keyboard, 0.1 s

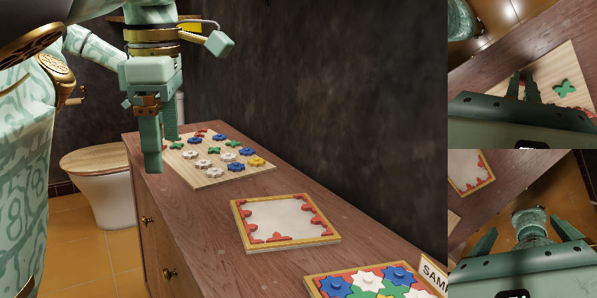R -86 169 457, 0 100 0, -4 0 -100, 110. L -217 387 1053, 0 100 0, 32 0 95, 13. Base. Camera 1169, -1 36 93, 100 3 0

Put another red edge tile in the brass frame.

L> r2 x13
